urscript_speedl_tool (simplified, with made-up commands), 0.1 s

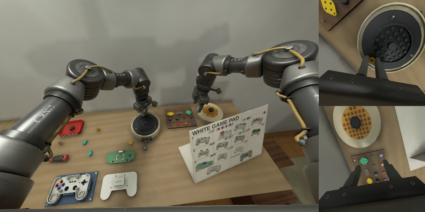R 223 565 484, 0 100 0, 12 0 -99, 64. L -107 623 477, 0 100 -1, -66 -1 -75, 19. Base. Camera 699, -1 76 65, 100 2 0

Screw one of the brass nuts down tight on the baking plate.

right: speedl(in_tool([0.000, 0.000, 0.000, 0.00, 0.00, 0.00]), a=5)
right: rq_move(106)
left: speedl(in_tool([0.000, 0.000, 0.000, -0.01, 0.00, 2.04]), a=5)
left: rq_move(255)
set_base([0.000, 0.000, 0.00])
